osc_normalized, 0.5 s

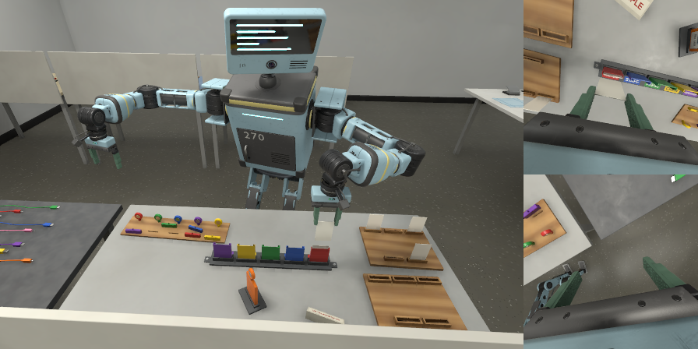R 407 -603 197, 0 0 -100, 1 -100 0, 110. L 453 325 203, 1 1 -100, 29 -96 0, 53. Base. Camera 1147 351 816, -79 -28 -55, -34 94 1

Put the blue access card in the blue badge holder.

[0.000, 0.000, 0.000, 0.000, 0.000, 0.000, -1.00, 0.172, -0.434, -0.042, -0.007, 0.014, 0.001, 0.10, 0.000, 0.000, 0.000]
